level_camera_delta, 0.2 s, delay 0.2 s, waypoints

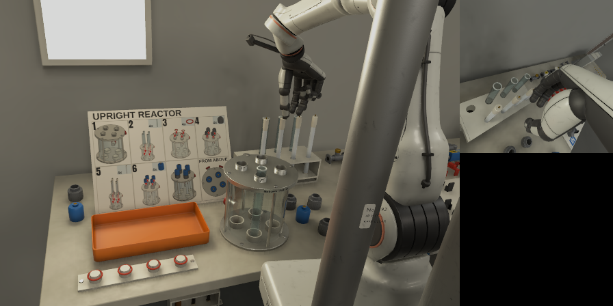R 213 356 1103, 0 100 -2, 63 1 78, 37, tips 21 37 176, 33 96 178, 9 96 178, -14 57 94, -30 55 85. Base. Camera 642, 3 42 91, 100 -7 0

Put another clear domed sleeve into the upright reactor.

R523495548502498500501t500500500i500499500m500501500r500500499l500500500 B500500500
